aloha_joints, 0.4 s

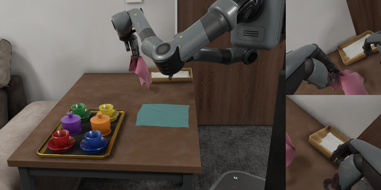R joints 17 -1 -55 95 -26 -107 103, 473 26 71, 12 8 -99, 66 -75 2, 48, tips 16 15 123, 26 79 124, 6 79 125, -13 41 67. L joints 28 50 -21 108 80 -72 -13, 564 166 190, -10 -16 -98, -59 80 -7, 0, tips 15 -39 123, 24 -52 125, 6 -56 122, -14 -43 56. Torso joints 659. Base. Camera -338 1290 584, 57 -73 -38, -80 -60 -4
[0.484, 0.878, -0.358, 1.889, 1.395, -1.253, -0.223, 0.00, 0.015, -0.039, 0.123, 0.024, -0.052, 0.125, 0.006, -0.056, 0.122, -0.014, -0.043, 0.056, 0.293, -0.011, -0.968, 1.652, -0.460, -1.870, 1.794, 0.50, 0.016, 0.015, 0.123, 0.026, 0.079, 0.124, 0.006, 0.079, 0.125, -0.013, 0.041, 0.067, 0.659, 0.000, 0.000, 0.000]

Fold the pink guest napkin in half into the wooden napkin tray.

[0.494, 0.888, -0.347, 1.889, 1.414, -1.272, -0.230, 0.00, 0.020, -0.061, 0.114, 0.023, -0.036, 0.118, 0.006, -0.051, 0.120, -0.013, -0.043, 0.056, 0.293, -0.011, -0.968, 1.652, -0.460, -1.870, 1.794, 0.49, 0.016, 0.014, 0.123, 0.026, 0.079, 0.124, 0.006, 0.080, 0.125, -0.013, 0.041, 0.067, 0.659, 0.000, 0.000, 0.000]
